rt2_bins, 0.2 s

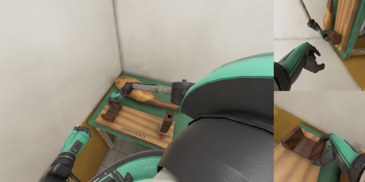R 519 -181 66, -12 20 -97, 82 57 1, 74, tips 15 4 125, 24 92 126, 6 92 125, -10 43 56, -22 42 51. L 374 64 211, 80 8 -60, -24 95 -19, 20, tips 15 -23 124, 15 -71 125, 7 -44 74, -10 -40 66, -22 -39 59. Base. Head -36 48. Camera 64 -47 724, 54 -39 -74, -59 -81 0

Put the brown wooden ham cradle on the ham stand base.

0 128 128 125 128 128 128 98 128 128 128 128 128 128 128 128 128 128 128 128 128 128 128 128 128 128 128 128 128 202 128 128 128 128 128 128 128 128 128 128 128 128 128 128 128 128 128 128 128 128
